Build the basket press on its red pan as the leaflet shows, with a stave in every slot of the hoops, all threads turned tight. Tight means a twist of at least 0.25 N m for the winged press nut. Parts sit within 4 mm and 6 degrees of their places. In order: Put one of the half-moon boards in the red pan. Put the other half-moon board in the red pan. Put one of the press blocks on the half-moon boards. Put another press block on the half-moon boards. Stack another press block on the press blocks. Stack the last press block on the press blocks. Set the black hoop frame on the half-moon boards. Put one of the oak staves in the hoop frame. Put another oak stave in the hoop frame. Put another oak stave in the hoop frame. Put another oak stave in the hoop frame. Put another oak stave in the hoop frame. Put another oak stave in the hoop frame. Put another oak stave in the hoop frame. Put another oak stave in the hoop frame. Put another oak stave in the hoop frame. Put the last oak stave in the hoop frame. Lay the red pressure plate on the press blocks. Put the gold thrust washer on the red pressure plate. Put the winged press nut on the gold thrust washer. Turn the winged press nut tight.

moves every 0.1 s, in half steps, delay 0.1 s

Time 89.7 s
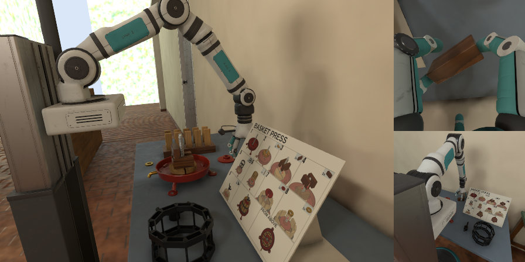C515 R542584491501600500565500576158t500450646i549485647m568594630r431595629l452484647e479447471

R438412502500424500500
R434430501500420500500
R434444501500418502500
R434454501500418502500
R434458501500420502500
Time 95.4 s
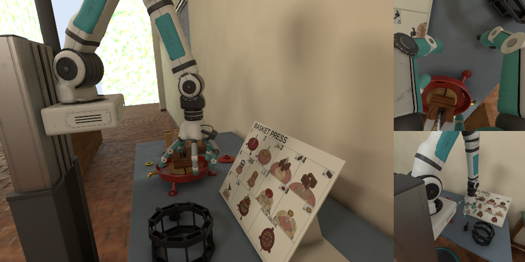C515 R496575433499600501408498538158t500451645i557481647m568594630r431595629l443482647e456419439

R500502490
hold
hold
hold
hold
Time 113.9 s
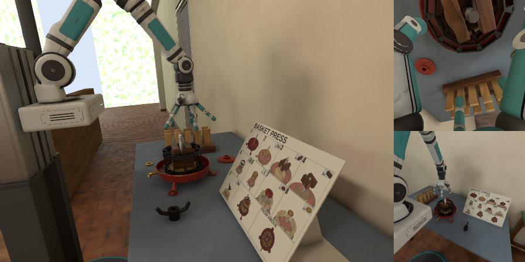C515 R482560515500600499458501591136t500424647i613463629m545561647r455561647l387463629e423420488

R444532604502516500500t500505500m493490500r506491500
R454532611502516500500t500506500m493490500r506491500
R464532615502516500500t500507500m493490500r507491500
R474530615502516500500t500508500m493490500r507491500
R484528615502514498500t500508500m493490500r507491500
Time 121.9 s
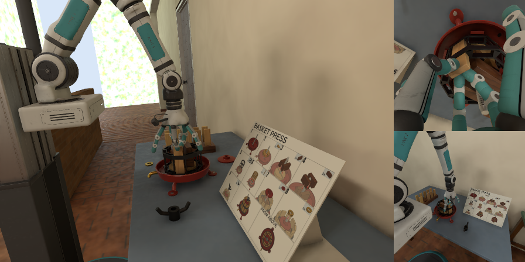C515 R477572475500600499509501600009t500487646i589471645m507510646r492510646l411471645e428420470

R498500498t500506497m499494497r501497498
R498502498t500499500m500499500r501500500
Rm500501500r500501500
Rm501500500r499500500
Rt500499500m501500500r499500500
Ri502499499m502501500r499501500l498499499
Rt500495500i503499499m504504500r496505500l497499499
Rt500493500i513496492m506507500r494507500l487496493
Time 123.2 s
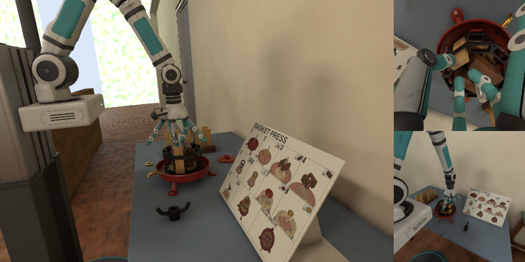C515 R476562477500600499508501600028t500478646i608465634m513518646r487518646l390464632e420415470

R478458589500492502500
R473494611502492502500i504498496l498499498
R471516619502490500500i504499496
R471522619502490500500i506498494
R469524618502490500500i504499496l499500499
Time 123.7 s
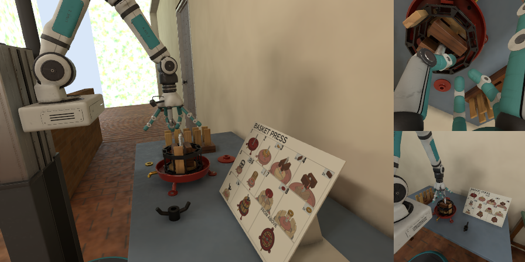C515 R469560506500600498500502600028t500478646i609465633m513518646r487518646l387463629e416414482

R467524618502490500500i502499498
R467524618504490501500i502499498
R469524618504490501500
R470522616502490500500i504499496
R469522618502490500500
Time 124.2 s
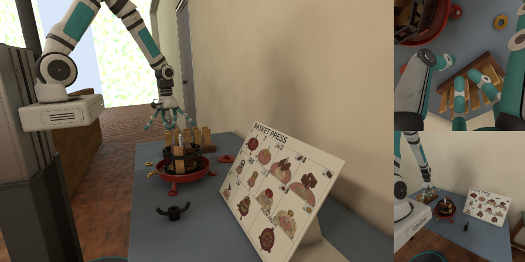C515 R460567543500600498489502599028t500478646i609464633m513518646r487518646l387463629e417421500

R470524616504490501500
R473526611504490501500i502499498
R479530585502492500500
R483532556
R492522527i504499496
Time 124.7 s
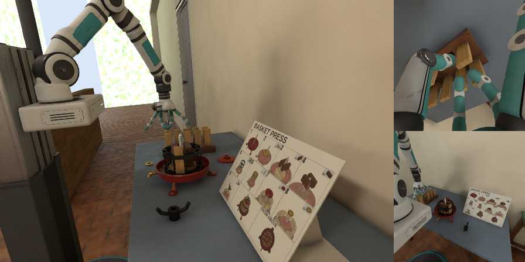C515 R455575566500600499483501598028t500478646i609464633m513518646r487518646l387463629e417431515

hold
hold
R498498498
hold
hold
R498514498502498498500t500502500m499498500r501498500
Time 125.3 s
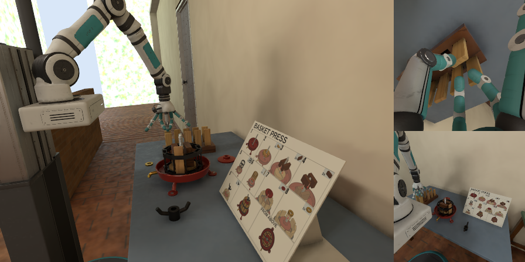C515 R455575567500600500483500599028t500478646i609465632m513518646r487518646l387463629e417432516

R498530498t500505500m497496500r503496500
R498534498t500509500m495493500r505493500
R498526498500500500500t500506500m497495500r503496500
R498514498t500503498i503499497m498497498r502497498l502500501
R498504498t500500501m500499500r500499500l501500500
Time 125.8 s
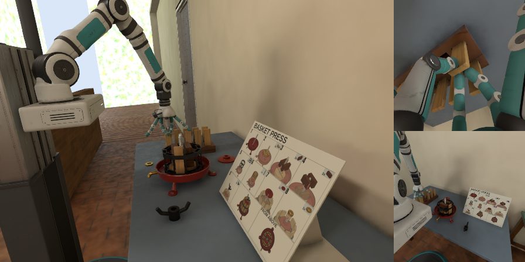C515 R455583567500600500482500598015t500486646i609465632m509513646r491513646l387464629e420436519

Rm498497500r502497500
Rt500498501m498498501l498500499
Rm497497500
Rt500506497m498498498r501498498l500500501
Rt500512495i500500499m497495496r504495496l505501505
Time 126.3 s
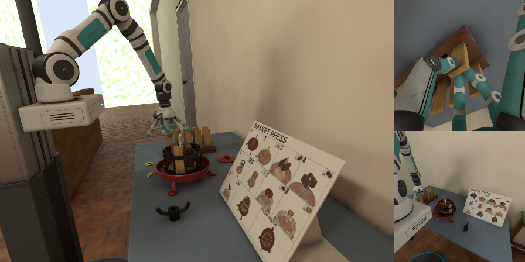C515 R455583567500600500482500598012t500483647i609465632m507510647r492510647l386463628e420437520

Rt500515493i497501503m495492494r506492494l507502506
Rt500512493i495502504m495492494r506492494l507502506
Ri495502504m494491494r506490494l508503506
Rt500511494i495501504l505502504
R498492498i494502504r506491494l503501502
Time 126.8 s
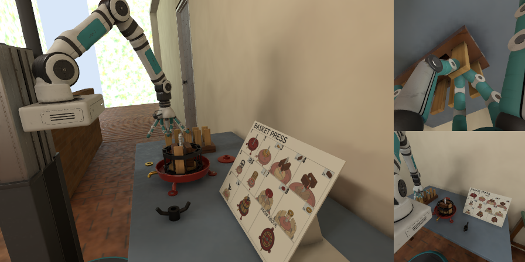C515 R455583567500600500482500598009t500487646i604467637m507511645r493510645l399467639e420437520

R498466498
R498436498i498501501
R501406496
R510388492
R534392479500496500500
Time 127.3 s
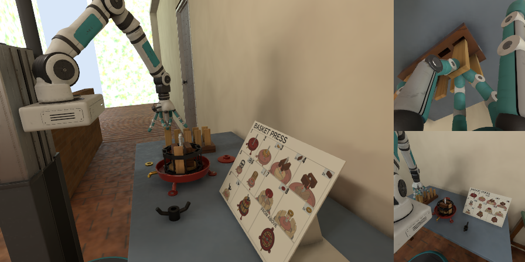C515 R455567567500600501482499598009t500487646i595469643m507510645r493510645l403469642e414426511

R559408464500494500500
R579432448500492502500
R588452436498490502500
R591468424498490500500
R585478415500488498500
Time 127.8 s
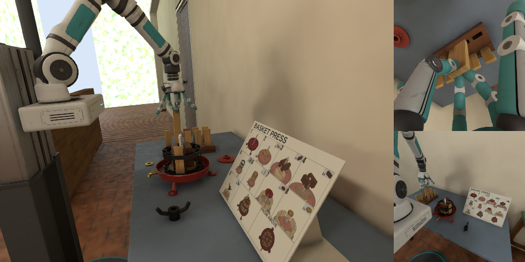C515 R475547554499600500475499597009t500487646i595469643m507510645r493510645l403469642e417420498

R577486407500488498500
R566488398498488500500
R552490389498486500500
R539490384498486498500t500512493m494493495l497499498
R521490380498488498500
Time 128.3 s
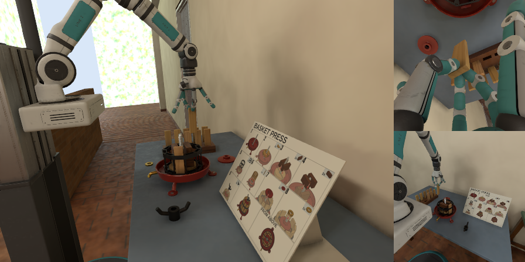C515 R494544523500600501462499592009t500487646i595469643m507510645r493510645l403469642e422419486

R508488377500488500500
R495490376500488500500
R485492378498488500500
R473496383498490500500
R467502392498490500500
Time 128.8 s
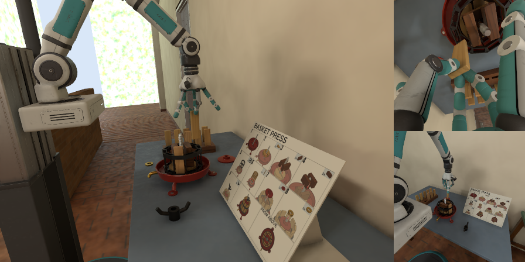C515 R493542492500600501452499588009t500487646i595469643m506511645r493510646l402468642e417413473

R473514418
R480524450498496500500
R491516477
R495504493
hold
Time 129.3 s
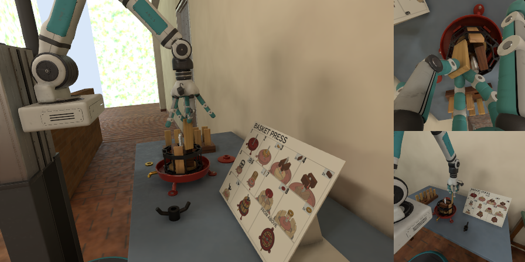C515 R488546477500600500448500586009t500487646i595469643m506511645r493510645l402468642e415412469

hold
hold
R498502500498498498500
R496508501495498495500
R496516501497498495500
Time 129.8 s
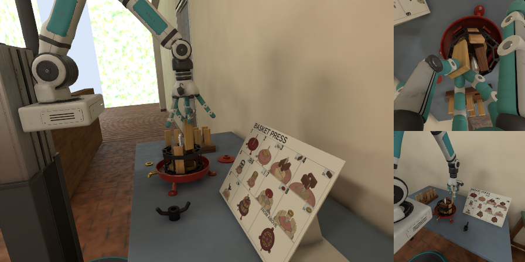C515 R488547477501600499448502585009t500487646i595469643m506511645r493510645l402468642e415412469

R496526499r507492494
R497540497500500500500
R498550498
R498556498
R498558498
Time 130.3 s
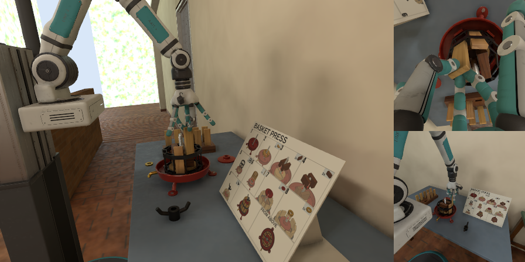C515 R488559477503600498447503585009t500487646i595469643m506511645r494510645l402468642e423416470

R498556498
R498550500
R496538499
R497526497
R498512498
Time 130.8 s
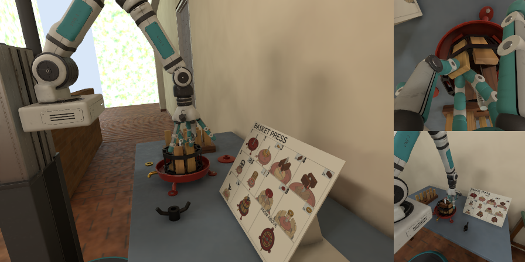C515 R488571477503600498447503585009t500487646i595469643m506511645r494510645l402468642e432423471

hold
hold
R498500500t500510495i504498498m495495497r505494496
Rt500503498i501499499m498498499r502498499l499500500
R498500498t500499500i499500500m500500499r499500500
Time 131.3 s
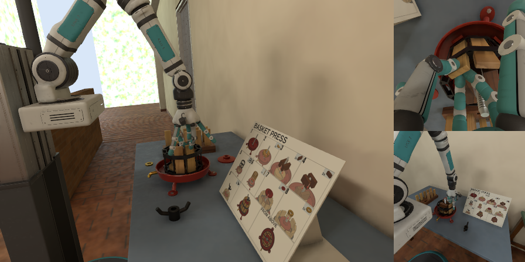C515 R488573477503600498447503585010t500487646i596469642m507511646r493511646l402468641e433423472

Ri498501501m500500499
Rt500499499i497502502m501501499r500501499
Ri498501502m501501500r500501500l501500501
Rt500497500i501500500m502503501r498503500l498499499
Rt500492500i509497494m504505500r496505500l494498495
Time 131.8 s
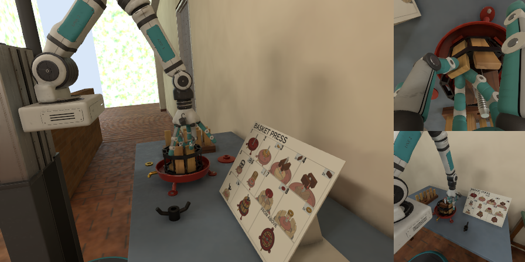C515 R488573477503600498447503585014t500485646i594470644m508513646r492512646l402468641e433423472

R498496498t500493501i513495491m504505501r495505501l490497492
R498474498i509497493r496504501
R498446502i512496490m502502501
R496428526500502500500l495498496
R495428558500506500500i509497492l490496491
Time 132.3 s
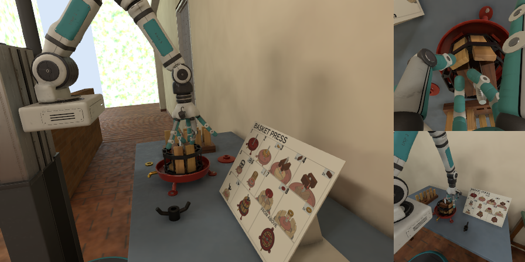C515 R487563480503600498448503585027t500478647i605466636m512517646r488517647l396466637e426418472

R494460589500510502500i506498495m501500500l491497492
R492498609502512502500i506498495l494498494
R491520619502514502500
R491524619502514500500l498499498
R489526619504514501500i503499497l496499496
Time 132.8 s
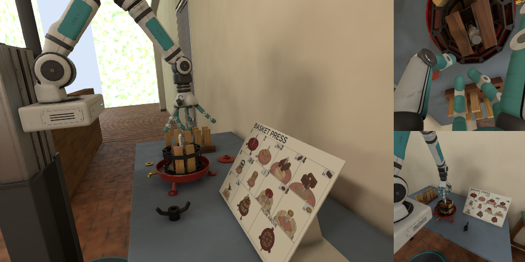C515 R486561509502600497458503591028t500478647i611464631m513517646r488518647l391464632e425420485

R488526618504514501500l496499496
R490526617504514501500
R490526617504512501500
R492526617502512500500l498499498
R492526617502514500500
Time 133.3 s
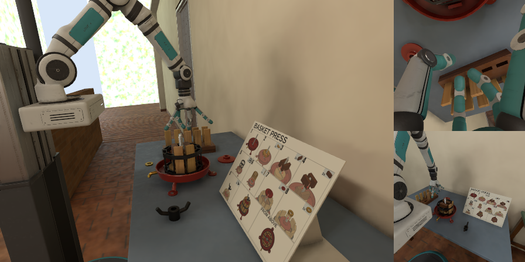C515 R483569543501600498470502595028t500478647i611464631m513517646r488518647l390464632e429430502

R490524615504514501500
R489522610504512501500l497499497
R491518592502510500500
R493514566502508500500
R496506534
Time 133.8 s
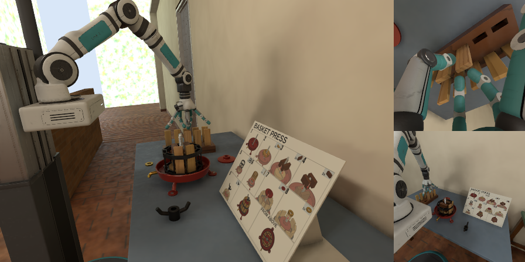C515 R481575570499600499481501598028t500478647i611464631m513517646r488518647l389464631e430443517

R500500510
R498498498502500498500
hold
hold
R498514498t500502500i501499498r500499500l499500498
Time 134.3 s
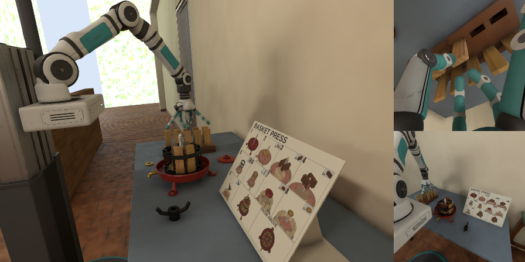C515 R481575572500600500481500598028t500478647i611464631m513517646r488518647l389464631e430443518

R498528498t500505500m497497500r503496500
R498532498t500509500m495494500r505493500
R498528498t500506500m494492500r503496500
R498516498t500506500m497496500r503495500
R498502498t500503499i504499496m498497499
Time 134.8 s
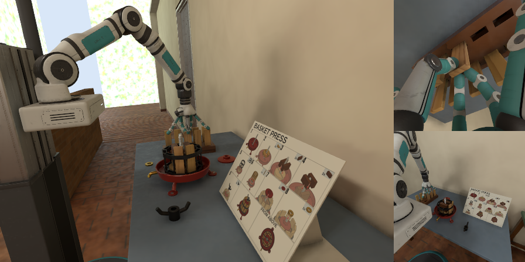C515 R481583572500600500481500598013t500486647i608464633m508512647r491512647l391465633e432448520

Rt500506496i503499497m498497497r503496497l497499497
Rt500510494i501500500m495493495r505492495l500500499
R498492498t500513492i497501502m494491494r507490493l503501502
R498466498i495502504r506491494l505501504
R498432498i494502505l504501503
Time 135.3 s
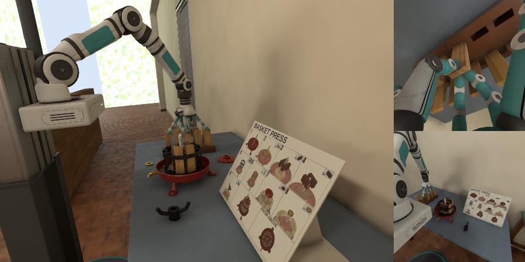C515 R481578572500600500481500598009t500488646i605466636m507511646r493511646l398467638e431446519

R497400495500502500500i494502505l502501502
R493386486500504500500i494502504m496492495
R474402453500512500500i497501502
R455430416500524502500
R448452394500530502500i497501502l501500500
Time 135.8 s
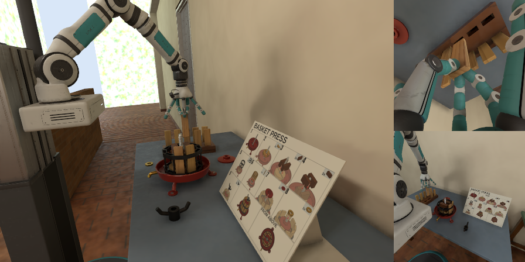C515 R476555562500600500491500600009t500487646i600467640m507511646r493511646l399468640e421427506

R450464386500532502500
R457468382500534502500l502500501
R464468379498534500500l505501503
R471468376498534500500
R477468376498534502500
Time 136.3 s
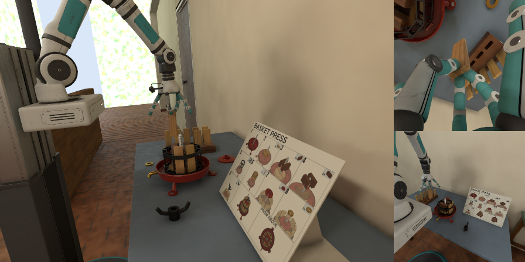C515 R465546530500600501523499597009t500487646i596468642m507511646r493511646l404468642e407411486

R486468374500536502500
R494468374500536502500
R500468373498534502500
R508472375498532500500
R515492378498532500500
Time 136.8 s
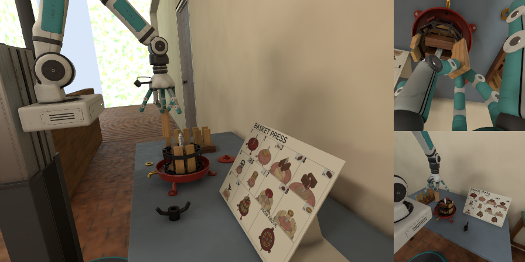C515 R464538493500600502556499583009t500487646i596468642m507511646r493511646l405469643e394406470

R517514387496530501500
R515536423496520501500
R508546463498510500500
R503532486
R501510494m497491495r505491494l501501501
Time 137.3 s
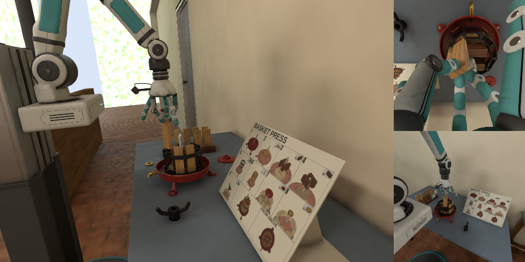C515 R467546479499600500566500575009t500487646i596468642m507511646r493511646l405469643e400407468

hold
hold
R498510498498498498500l499500499
R498522498
R498532500
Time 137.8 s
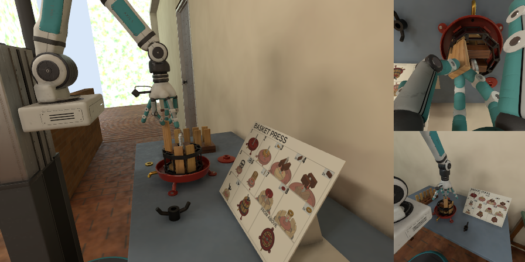C515 R467548479501600499565500576009t500487646i596468642m507510646r493510646l406470643e402407468

R500538498r504491494l501500500
R500546498l503501501
R498550498
R498552498l504501502
R498550498
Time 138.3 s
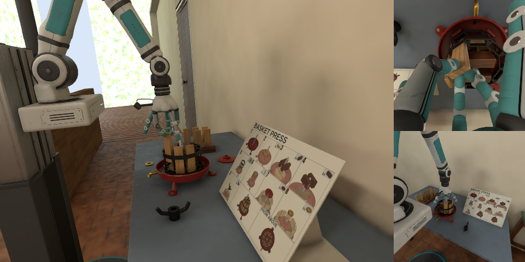C515 R467562479500600499565500576009t500487646i596468642m507510646r493510645l408470644e415412470

R498544498
R498538498
R498530498
R498522500
R498510500
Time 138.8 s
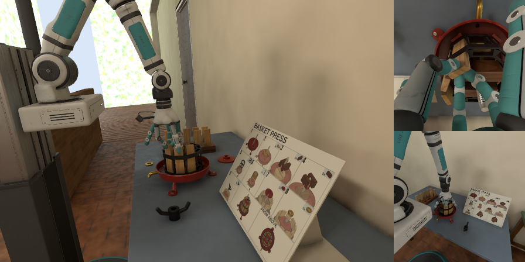C515 R467572479500600499565500576009t500487646i596468642m507510645r493510645l411471645e424417472

hold
hold
R498500498t500506497m499496498r502495498
Rt500499500m500499500r501500500
R498500498m500501500r500501500
Rm501501500
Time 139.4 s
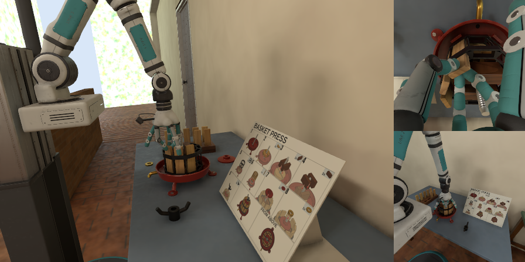C515 R467573479501600499565500576011t500486647i596468642m508511646r493511646l411471645e425417472

Rt500500499r499501499
Rt500499500m501501500
Rt500495500i501500499m503504500r496504500l498500499
Rt500492500i508497494m505506500r495505501l488496493
Rt500494500i510497493m504505500l483494489
R498478498i511496492m503503501l482494488
R498448498i510497492l488496491
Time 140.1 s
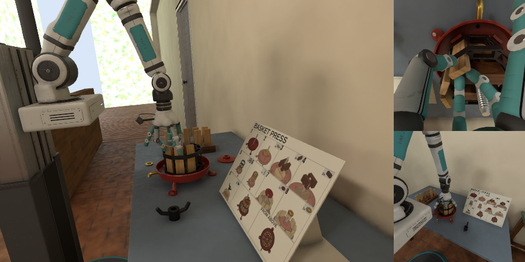C515 R467572479500600499565500576026t500478646i604466637m512517646r488517646l399467638e423416472

R500424508500498500500i507498494l492498493
R503410521500494500500
R515438553500484500500i503499497l497499497
R525486588500476500500
R532518610500470502500i501500499
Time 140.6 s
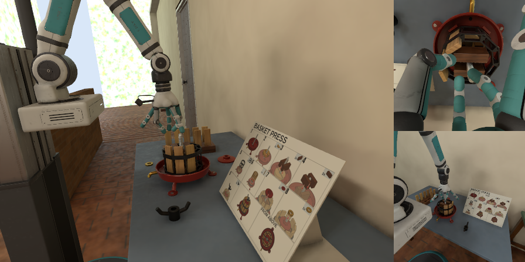C515 R469555487501600499558500581028t500478646i612463630m513518647r487517646l388464630e411411474

R534526612502470502500i502500498
R532528612502470500500
R529526609502470498500
R529526609502470500500i503499497
R531526609502470500500
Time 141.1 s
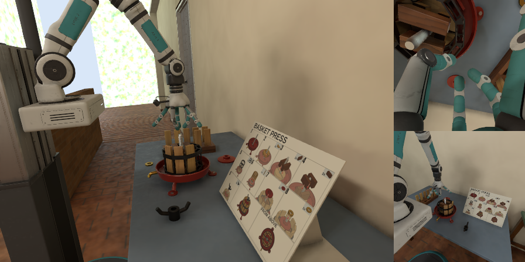C515 R478562519501600499533501594028t500478646i611464631m513518647r487517646l388463629e424421490

R532528610502468498500
R531526609502470498500i502499498
R531526609502470500500
R531526609502470500500
R529526607502470498500
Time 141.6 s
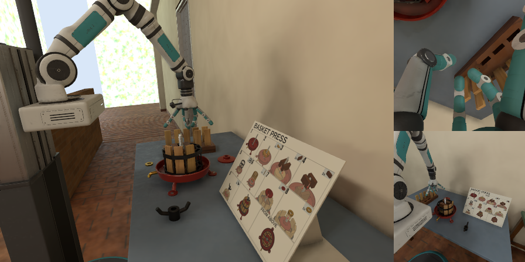C515 R488570550500600499504501600028t500478646i613463629m513518647r487517646l388463629e432436508

R530524603502472498500
R524520585502476500500
R517514561502482500500i499500500
R509506533502490498500
R502500511
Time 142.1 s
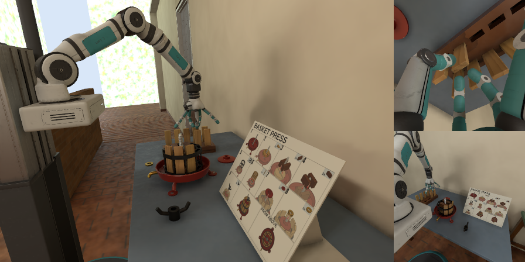C515 R494576573500600499482501598028t500478646i612464630m513518647r487517646l388463629e435451518

Ri503499497
Ri504499496
Ri504499496m499499500
R498508498t500504500i503499497m497496500r502497500
R499524496t500507500m495494500r504494500
